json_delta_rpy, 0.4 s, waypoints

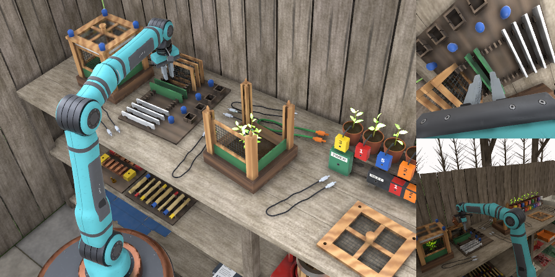R 695 174 993, 0 -1 -100, -97 25 0, 19. Base. Camera -479 -1197 2298, 51 52 -69, 65 -76 -9

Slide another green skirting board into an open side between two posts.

{"arm": {"position": {"x": -0.2, "y": 43.4, "z": -32.9}, "rotation": {"roll": 0.2, "pitch": 0.4, "yaw": 19.6}}, "base": {"forward": -0.1, "left": -0.1, "turn_left": 0.0}}
